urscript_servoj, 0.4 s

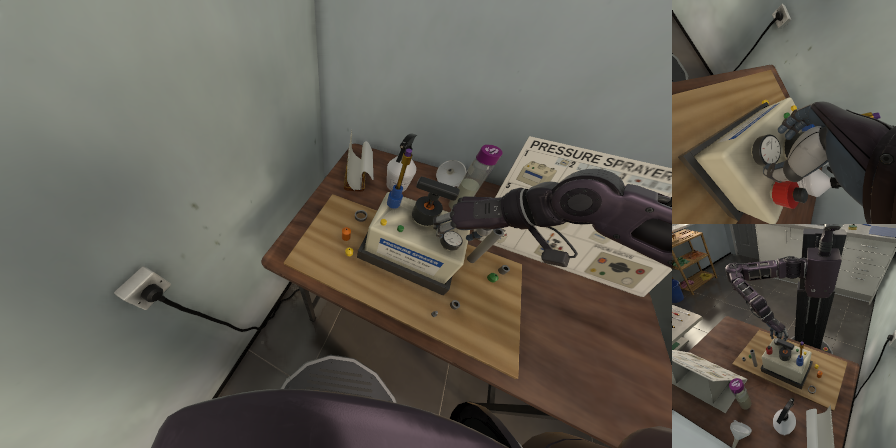R joints 98 76 -103 121 104 -48 -49, 422 -205 203, 26 -5 -97, 14 99 -1, 45, tips 13 10 104, 20 67 105, 5 68 106, -8 35 50, -18 34 45. Torso joints 640. Base. Camera 123 7 602, 59 8 -80, 12 -99 0
servoj([1.7072, 1.3290, -1.8043, 2.1137, 1.8108, -0.8304, -0.8570])
rq_move(112)
set_thumb([0.013, 0.010, 0.104])
set_index([0.020, 0.067, 0.105])
set_middle([0.005, 0.068, 0.106])
set_ring([-0.008, 0.035, 0.050])
set_little([-0.018, 0.034, 0.045])
set_torso([0.640])
set_base([0.000, 0.000, 0.0000])

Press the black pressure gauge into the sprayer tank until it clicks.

servoj([1.7110, 1.3010, -1.8036, 2.0620, 1.8882, -0.8787, -0.8791])
rq_move(141)
set_thumb([0.013, 0.015, 0.104])
set_index([0.020, 0.063, 0.105])
set_middle([0.006, 0.063, 0.106])
set_ring([-0.008, 0.034, 0.054])
set_little([-0.018, 0.032, 0.050])
set_base([0.000, 0.000, -0.0005])
